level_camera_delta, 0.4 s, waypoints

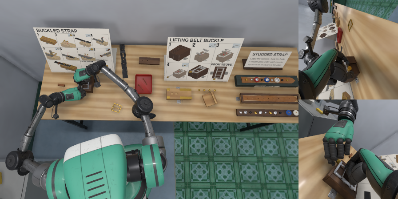R -411 1086 420, -25 97 -5, -95 -26 -19, 0, tips 21 44 81, 17 48 125, 6 43 74, -10 40 66, -22 38 60. L -417 1098 370, 3 79 61, -100 3 2, 16, tips 15 -26 124, 15 -69 125, 7 -44 75, -10 -40 66, -21 -39 59. Base. Camera 1149, 1 96 28, 100 -1 0

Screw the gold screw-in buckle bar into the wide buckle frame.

R501503501500500500500t500500500i500499500m500500500r500499500l500500500 L498500503499499432501t500500500i500499501m500500500r500500500l499500499 B500500500
